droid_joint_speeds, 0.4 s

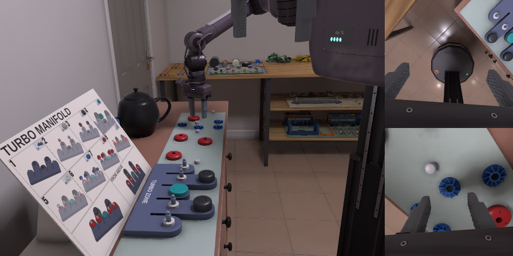R joints 78 120 -107 102 -62 1 56, 170 -597 67, 0 1 -100, 25 -97 -1, 52. L joints 147 9 -131 82 -74 59 151, 504 85 436, 0 0 -100, 0 -100 0, 110. Torso joints 875. Camera 861 425 475, -51 -79 -35, -83 56 -5

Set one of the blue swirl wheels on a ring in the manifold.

[-0.01, -0.04, -0.11, -0.05, 0.11, 0.00, -0.01, 0.53, 0.01, 0.01, 0.01, 0.01, 0.00, 0.00, 0.00, 0.00, 0.000]
